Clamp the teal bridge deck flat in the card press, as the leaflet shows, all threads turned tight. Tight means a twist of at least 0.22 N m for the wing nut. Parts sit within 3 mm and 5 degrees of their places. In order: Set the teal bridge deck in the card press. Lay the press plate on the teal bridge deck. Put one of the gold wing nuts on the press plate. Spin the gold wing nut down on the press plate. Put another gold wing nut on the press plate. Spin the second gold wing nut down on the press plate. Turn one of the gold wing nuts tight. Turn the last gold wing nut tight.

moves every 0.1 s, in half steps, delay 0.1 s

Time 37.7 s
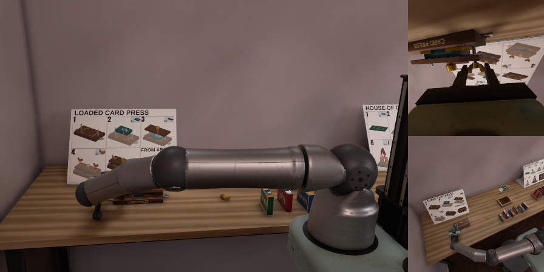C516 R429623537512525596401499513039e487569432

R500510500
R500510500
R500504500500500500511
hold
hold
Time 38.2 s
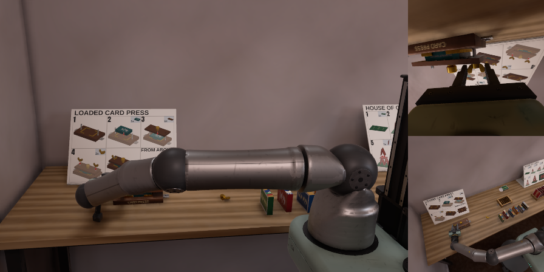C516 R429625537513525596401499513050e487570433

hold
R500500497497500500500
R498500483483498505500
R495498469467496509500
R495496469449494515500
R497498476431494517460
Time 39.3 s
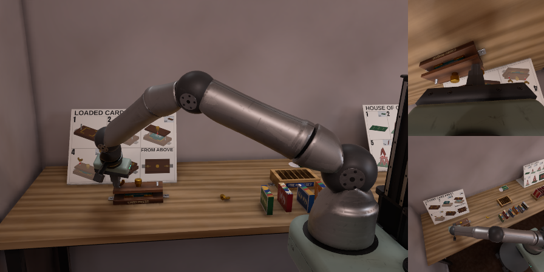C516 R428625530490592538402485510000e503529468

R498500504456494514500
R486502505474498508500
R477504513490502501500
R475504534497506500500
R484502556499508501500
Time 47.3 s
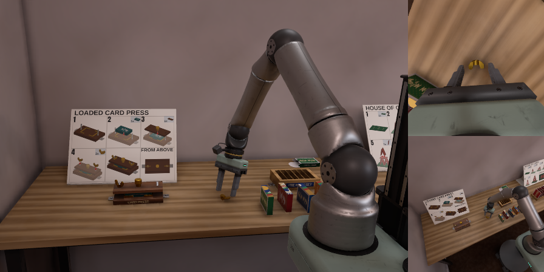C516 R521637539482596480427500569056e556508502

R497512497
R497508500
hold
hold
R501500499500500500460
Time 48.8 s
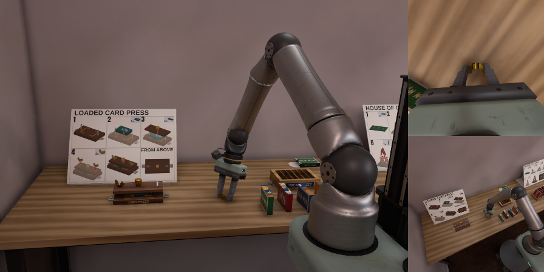C516 R521639538482596481427500569039e556509503

R494458500504492496500
R477448502517472486500
R457448507532452476500
R442454511546436473500
R433462513555428477500
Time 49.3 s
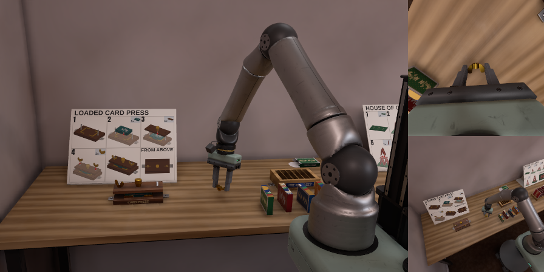C516 R514628539497600496412500547039e545500488

R426468514561426484500
R420474514564424492500e420488397
R419478513561426501500e416502395
R416482510558430509500e409522393
R413482507556428519500e406544402
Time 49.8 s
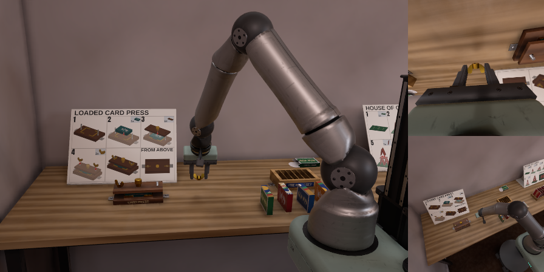C516 R493620543488587548403499478039e523500462

R412480505556426528500e411560427
R411484498551428534500e425572472
R410488497548428540500
R422494493537436540500
R439500491526446536500
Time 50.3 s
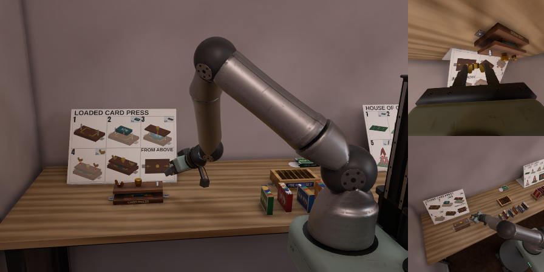C516 R469616543431548554438500421039e505519457

R458506493517460528500
R475512496509476519500
R487512498505486512500
R494510500
R497508500501498501500
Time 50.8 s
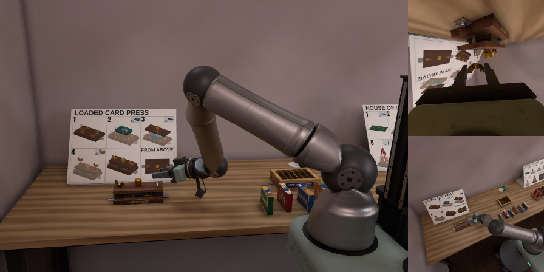C516 R460619541411527537462500408039e501530466

hold
hold
hold
R501510499
R501518499500500503500
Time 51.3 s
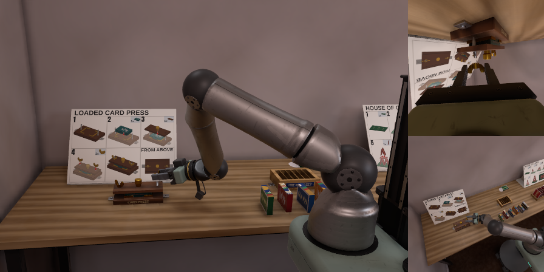C516 R460620541411527536462500407039e501532467

R500516500
R500510500
R500508500
R500508500
hold
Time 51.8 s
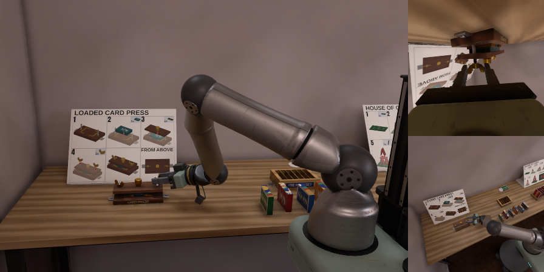C516 R460623541410526536462500407039e500535468

hold
hold
R500506500
R500512500
R500510500
R500504500500500500511
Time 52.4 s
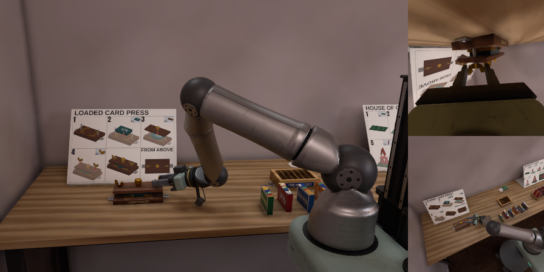C516 R460625541410525536462500407039e500536468

hold
hold
hold
R501500499500500497500
R516498494494500484500
R529496487486500467500
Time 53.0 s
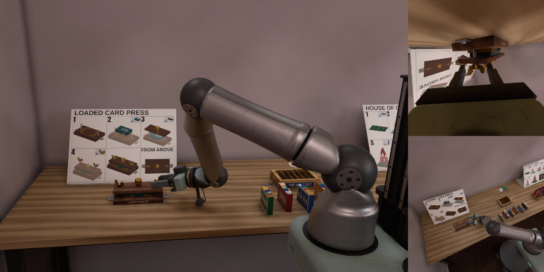C516 R461625541411528536462500407050e500534467

R529496487478498447500
R522500488470498432460
R514498495471500431460e524440464
R506498503477500437467e494488459
R498498504477500440500e462540450
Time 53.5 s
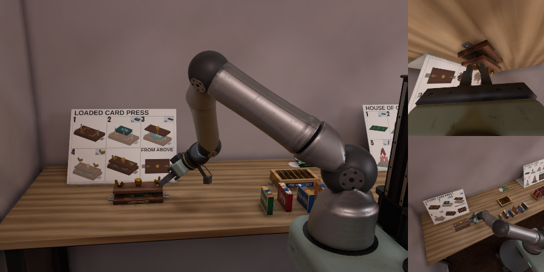C516 R467625538440576523463499407010e504519456

R499500501474500434500e449574463
R500502497473500430500
R503502500477502440500
R506502500482502454500
R498502489490498474500
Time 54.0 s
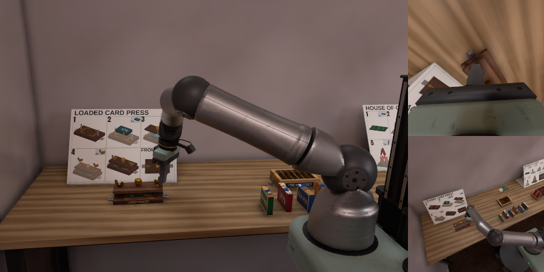C516 R466624539493600503463500407000e495538455

R487502480497496491500
R464498482499492499500
R445500494499490501500
R450502525500488500500
R466500551500488500500
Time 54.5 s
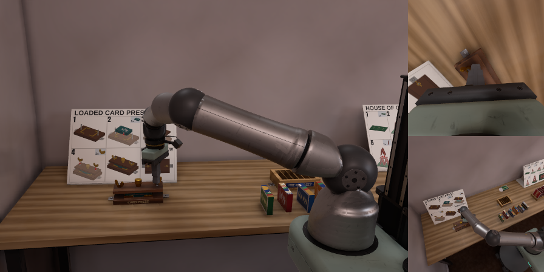C516 R458624536501600500469500405000e494543458

R508502561500488503500
R542500548500488503500
R559500513501488501500
R559500478501488501500
R532500446500488500500
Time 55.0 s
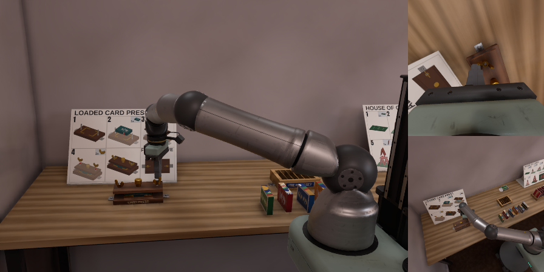C516 R464625545500600500480500402000e496540462

R495500436499488499500
R459500453499488499500
R438500484500488500500
R444502522500488500500
R463500551500488500500
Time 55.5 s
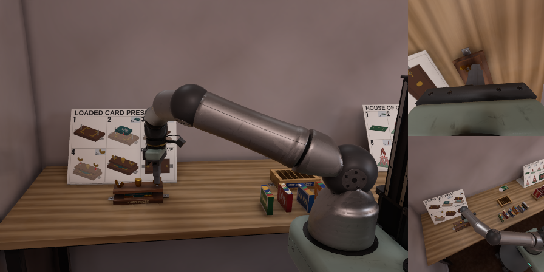C516 R458624536500600500491500400000e494541458

R506500562500488500500
R542500551500488500500
R560500515500488500500
R560500480501488501500
R532500449500488500500
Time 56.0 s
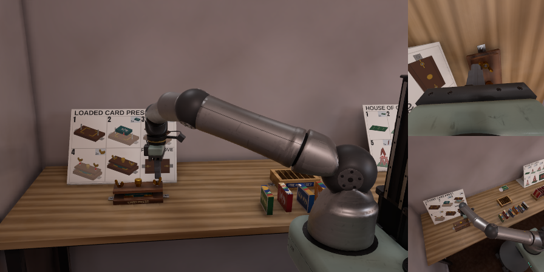C516 R465625545500600500503500400000e497539463

R495500436500490500500
R461500452499488499500
R438500481499488499500
R444502522500488500500
R463500551500488500500
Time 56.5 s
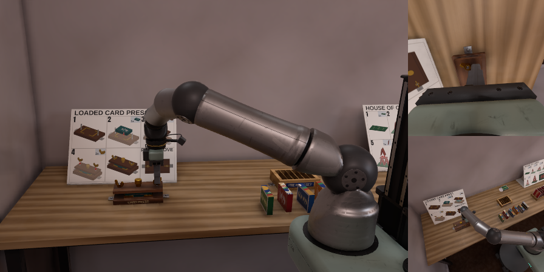C516 R458625536500600500514500401000e495540459

R502500561499488501500
R539500551500488503500
R560498518501488501500
R562500481501490499500
R532500449500488500500
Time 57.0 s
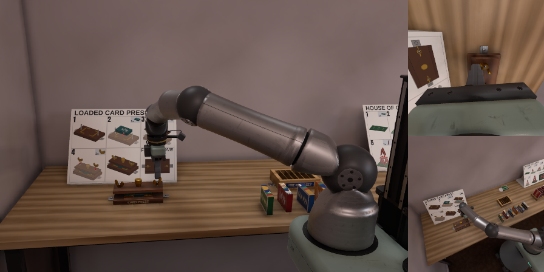C516 R464625546500600500525500403000e497538464

R498500436500488500500
R464500452499488499500
R438500481499488499500
R441502519500488500500
R463500551500488500500
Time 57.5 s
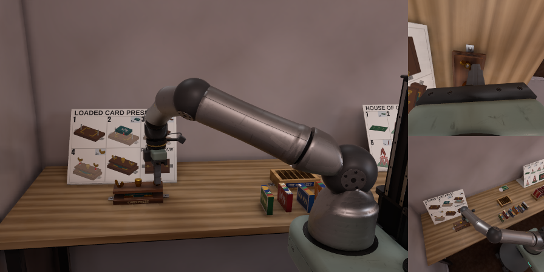C516 R458625535500600500536500407000e496538460

R501500562500488500500
R536500554501488501500
R557500518500488503500e507480499
R564500484500490500500e501464469
R536500450501490499500
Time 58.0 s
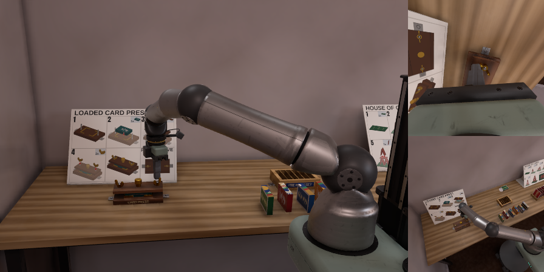C516 R464625545500600500547500412000e498537465

R504500436500488500500
R478500452500490500500
R465500478499492499500
R473500492
hold
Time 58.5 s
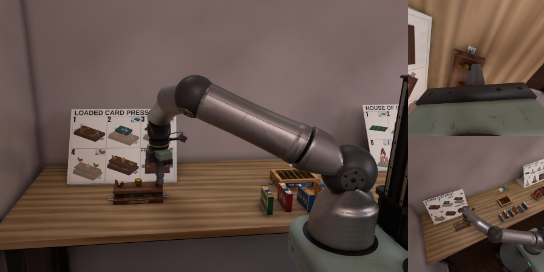C516 R463625535500600500554500416000e497534457

R490500495
hold
R492498497
R499482501
R503464506501504501500
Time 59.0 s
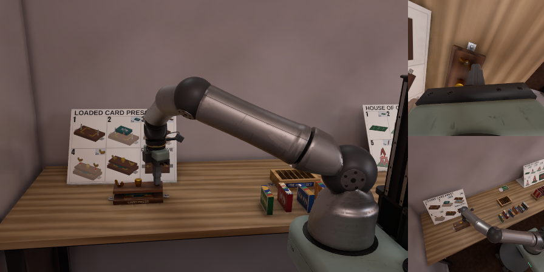C516 R462624534500600500554499416000e497534457

R483460505501526501500
R456468503500552500528
R435482503499574499500
R423490506500588500500
R416498504500594500500
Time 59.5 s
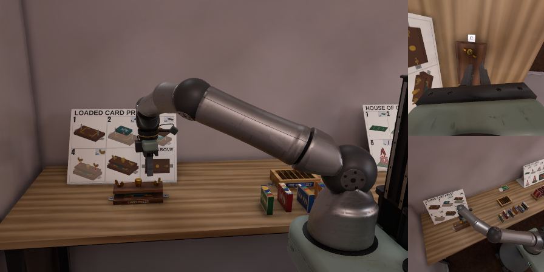C516 R451616535500600500512500401028e495540460

R418504503500596500500
R425514501501588501500
R433520505501576501500
R450530502500556503500
R474542502499532501500
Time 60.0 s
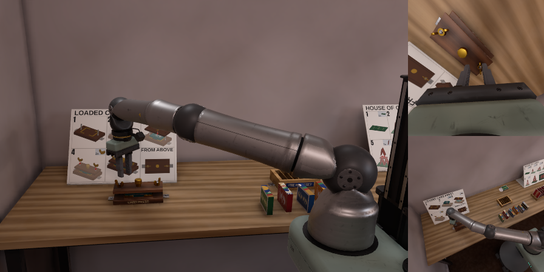C516 R431619536501600500437501422028e497558475

R489536500499512501500
R497528503501504501496
R499514501
hold
R501502501500500500496
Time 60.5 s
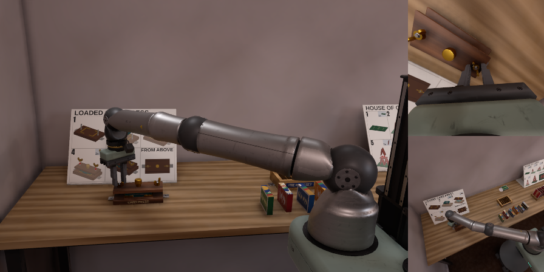C516 R428626536500600500430500429024e497563477

hold
R500500500500500500496
hold
R500500500500500500496
hold
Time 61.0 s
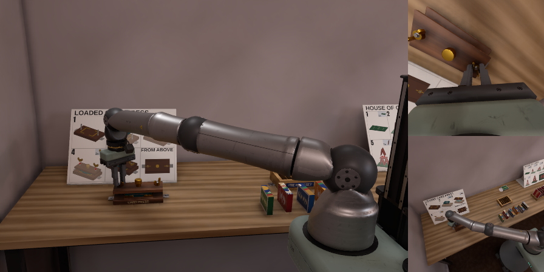C516 R429626536500600500430500429015e497563477

R501500501500500500496
hold
R501500501500524500500
R501500501500564500505
R501500501500590500500
R501500501500598500500
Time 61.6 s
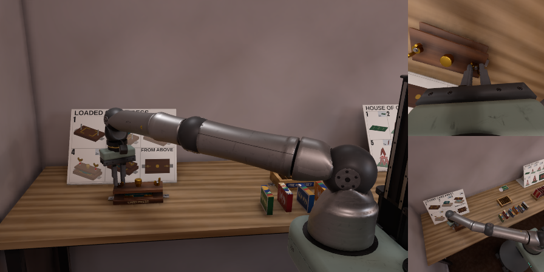C516 R428626536500600500407500463015e497563477

R501500501500596500505
R501500501499590499505
R501500501499582499505
R501500501500576500505
R501500501500568500505
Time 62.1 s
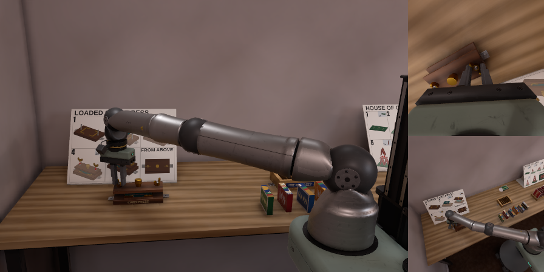C516 R428626536500600500408500538022e498564478

R501500501500560500505
R501500501500544500505
R501500501500524500505
R501500501500512500505
R501500501500510500505
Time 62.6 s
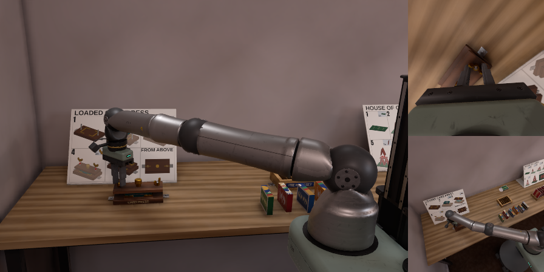C516 R428626536500600500421500561027e498564478

hold
R500500500500508500510
R500500500500508500509
R500500497500504500500
R500488497
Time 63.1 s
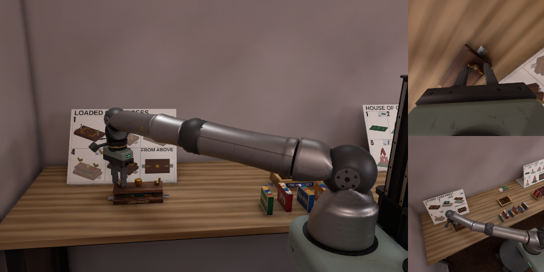C516 R429627536500600500423500564036e498564478

R500468500
R515458502
R541460506500498500496
R569470507
R597486513501498499496
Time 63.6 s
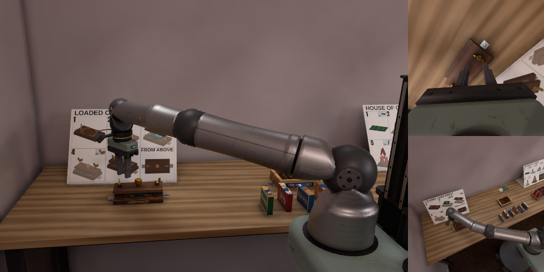C516 R437617537499600500423500563032e494553467

R607500512501496499500
R604512512
R583524510499498499500
R546536506499498499500
R518540502
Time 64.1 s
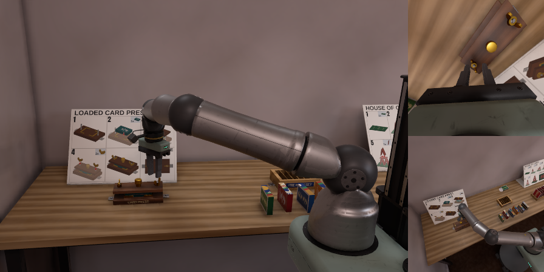C516 R461622540499600500421500562028e493545458

R506532500
R500518500501500499496
hold
R500502500500500500496
hold
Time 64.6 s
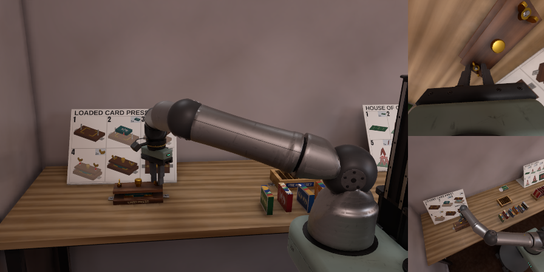C516 R461627540500600500421500562021e492548458

R500500500500500500496
hold
R500500500500500500496
hold
R500500500500500500496
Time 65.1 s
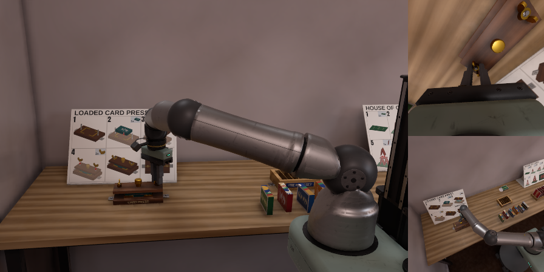C516 R461627540500600500421500562015e492548458

hold
R500500500500514500496
R500500500500542500500
R500500500500560500500
R500500500500558500500
R500500500500542500500
